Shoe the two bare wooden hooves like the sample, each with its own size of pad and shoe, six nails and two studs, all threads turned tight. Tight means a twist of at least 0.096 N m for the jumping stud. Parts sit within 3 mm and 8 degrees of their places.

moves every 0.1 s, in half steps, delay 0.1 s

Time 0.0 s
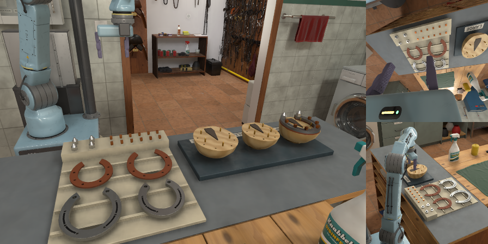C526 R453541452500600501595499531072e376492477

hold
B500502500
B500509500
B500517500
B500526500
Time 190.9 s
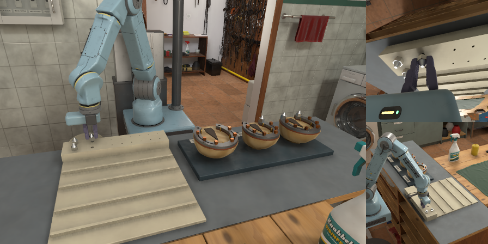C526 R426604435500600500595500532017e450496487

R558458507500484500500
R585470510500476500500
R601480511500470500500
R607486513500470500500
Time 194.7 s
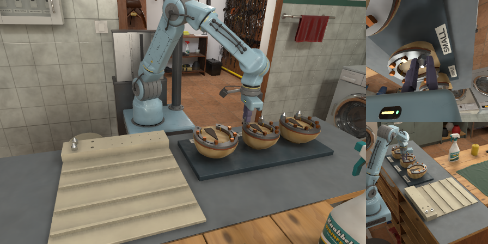C526 R561594453501600501490499599017e497505485

R500504500
hold
hold
R502504500500522500500
R504504500500548500500
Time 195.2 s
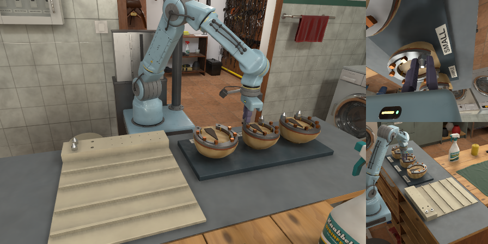C526 R561594453501600501496499600017e497505485

R506506500502576502500
R506508498502598502500
R506508496500606502500
R506508496500608502500
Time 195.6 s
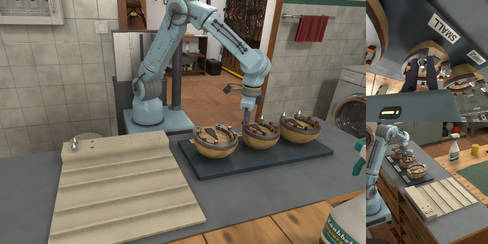C526 R562594453501600501559498581017e501505489

R504508494502610502500
R504508492502610502500
R502508492500610502500
R500508492500608502500
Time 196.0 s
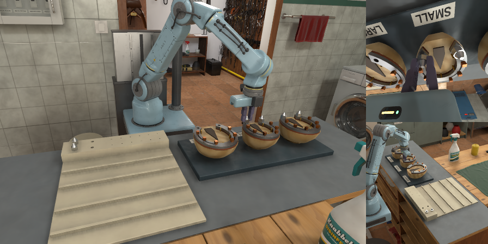C526 R563594452501600501599499513017e505505493

R498508492502608502500
R496508492502608502500
R494508492500606502500
R492508494500610502500
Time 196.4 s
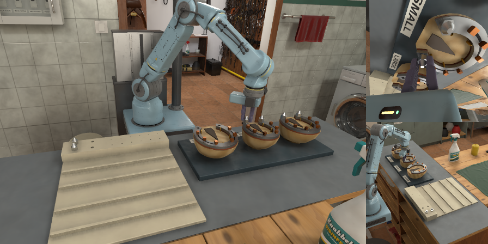C526 R563594450501600501578500438017e508506497

R490508496502610502500
R490508498502606502500
R490508498500608502500
R490508500500608502500
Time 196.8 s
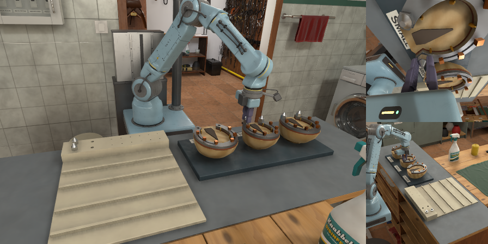C526 R562594449501600501507501400017e512506501

R490506502502608502500
R490504504502604504500
R492504504500586504500
R494502504500562502500
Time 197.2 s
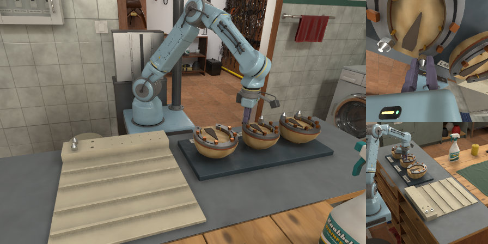C526 R560594449501600502438502422017e516507507

R496502504500532500500
R496502502500510502500
R498502502
hold
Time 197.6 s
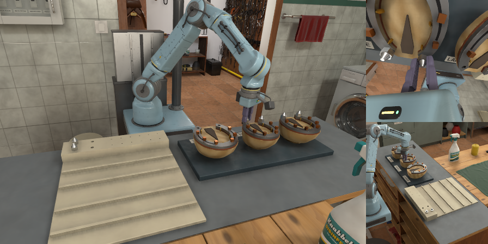C526 R560594449501600501427502431017e517508508

R498502502500500500511
hold
hold
hold
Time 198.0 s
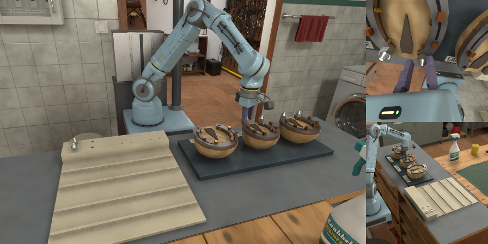C526 R559595450501600501427502431028e517508508

R500500500500496502500
R498498496500478500500
R498498490502452500500
R504498490502424500500
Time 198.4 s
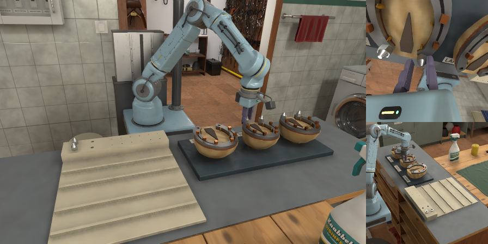C526 R559594449500600502441502419028e516507506

R510500494500402498500
R512500497500392498500
R512500499500388498500
R514502501500392500500
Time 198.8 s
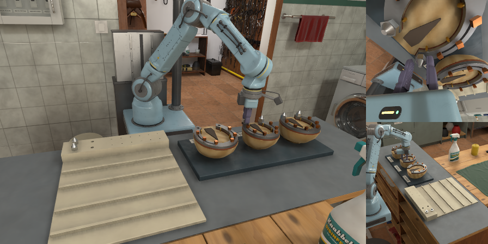C526 R562594448501600502517501401028e512507500

R512500503500392500500
R510500508500392500500
R508500510500390498500
R507500512502392498500
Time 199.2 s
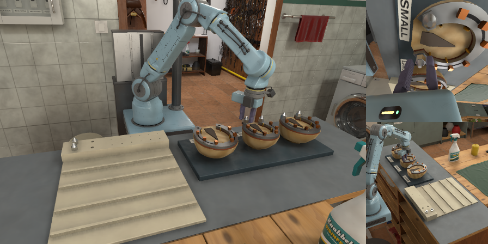C526 R564594450501600501584500446028e509506496

R504500510500392500500
R501500512500392500500
R499500514500390498500
R497500512500390498500
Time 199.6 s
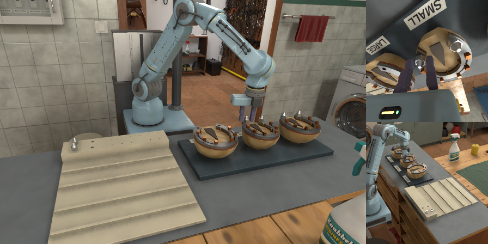C526 R564594452501600502596499527028e505505492

R494500510500392498500
R492500508500390500500
R488500507500390500500
R488500507500390498500
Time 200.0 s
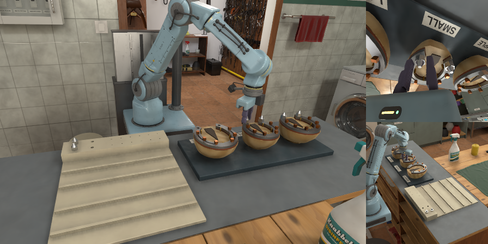C526 R562594454500600502545498589028e500505488

R488500503500392498500
R488500501500392498500
R488500499500394498500
R488500495500396498500
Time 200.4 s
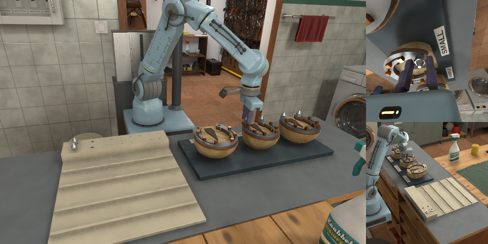C526 R560594454501600502465499594028e495504484

R490500494500396498500
R492502492500394498500
R494500490498398498500
R495500488498396500500
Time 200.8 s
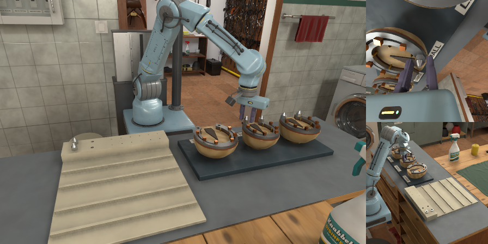C526 R558594453501600502409500541028e491505478

R497500488500396500500
R501500488500394498500
R503500488500394498500
R506500492500408500500
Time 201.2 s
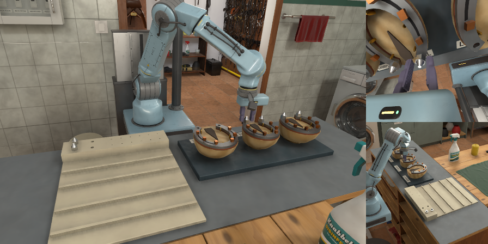C526 R558594450501600501407501463028e488509472

R510500496500428500500
R508500502500454498472
R504500502500480500500
hold
